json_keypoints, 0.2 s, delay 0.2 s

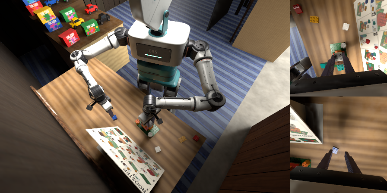R 448 -220 83, 0 0 -100, -46 -89 0, 51. L 444 80 119, 0 0 -100, 89 -46 0, 30. Base. Camera 749 195 938, -50 -22 -84, -34 94 -4
{"right": {"points": [448.2, -219.4, 202.7, 464.4, -187.8, 82.7, 431.7, -251.3, 82.7]}, "left": {"points": [443.8, 79.9, 238.7, 466.1, 68.1, 118.7, 421.3, 91.3, 118.7]}, "base": [0.0, 0.0, 0.000]}

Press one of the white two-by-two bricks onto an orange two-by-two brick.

{"right": {"points": [448.2, -219.5, 202.6, 464.4, -187.9, 82.5, 431.8, -251.4, 82.6]}, "left": {"points": [443.8, 79.5, 225.8, 453.1, 74.4, 105.8, 434.2, 84.3, 105.8]}}
